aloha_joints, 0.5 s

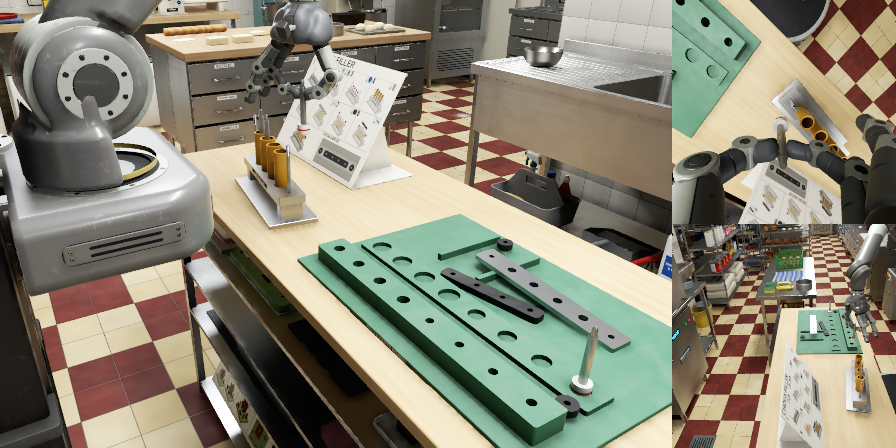R joints -3 35 46 98 -45 69 -89, 491 348 1108, -3 3 -100, -61 79 4, 5, tips 0 -17 157, 30 96 175, 0 11 159, -30 98 175. Torso joints 869. Base. Camera -19 -650 1375, 46 78 -44, 86 -51 0
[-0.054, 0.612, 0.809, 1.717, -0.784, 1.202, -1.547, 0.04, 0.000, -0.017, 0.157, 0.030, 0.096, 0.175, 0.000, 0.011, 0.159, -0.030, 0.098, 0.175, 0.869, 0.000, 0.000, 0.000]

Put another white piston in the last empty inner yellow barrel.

[-0.276, 0.783, 0.797, 1.516, -0.898, 1.270, -1.552, 0.00, 0.000, -0.007, 0.151, 0.030, 0.095, 0.175, 0.000, -0.006, 0.148, -0.030, 0.098, 0.175, 0.869, 0.000, 0.000, 0.001]
